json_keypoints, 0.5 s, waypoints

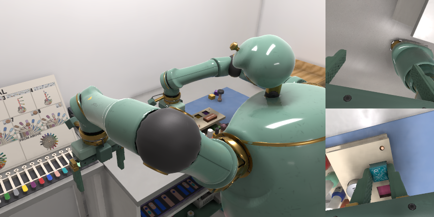R 508 19 89, 0 0 -100, 100 -6 0, 26. L 328 437 217, 0 0 -100, 0 -100 0, 110. Base. Camera -184 672 745, 64 -56 -52, -66 -75 0
{"right": {"points": [507.8, 19.6, 208.6, 485.1, 20.2, 88.6, 530.9, 17.7, 88.6]}, "left": {"points": [328.6, 437.4, 337.2, 328.3, 372.4, 217.2, 328.2, 502.4, 217.2]}, "base": [0.0, 0.0, 0.000]}

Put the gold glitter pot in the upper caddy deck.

{"right": {"points": [506.9, 18.1, 220.3, 478.0, 19.6, 100.0, 538.7, 16.0, 100.7]}, "left": {"points": [328.2, 437.5, 336.7, 328.2, 372.5, 216.6, 328.1, 502.5, 216.7]}, "base": [-0.1, 0.1, 0.000]}
